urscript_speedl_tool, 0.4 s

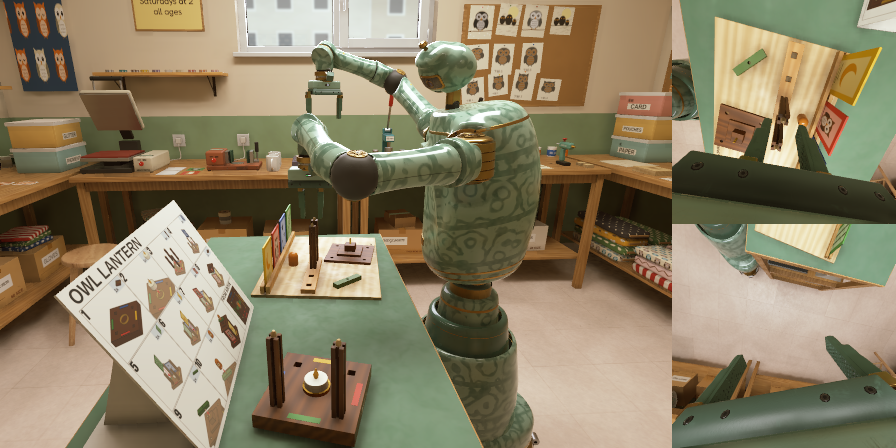R -43 86 1542, -1 100 -2, -88 -2 -48, 110. L -65 305 1020, 0 100 0, -100 0 6, 34. Base. Camera 481, 0 31 95, 100 0 0

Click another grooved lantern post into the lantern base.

speedl(in_tool([0.000, 0.000, 0.000, 0.00, 0.00, 0.00]), a=5) # right
rq_move(0) # right
speedl(in_tool([0.001, -0.001, 0.071, 0.00, 0.00, 0.00]), a=5) # left
rq_move(175) # left
set_base([0.000, 0.000, 0.000])
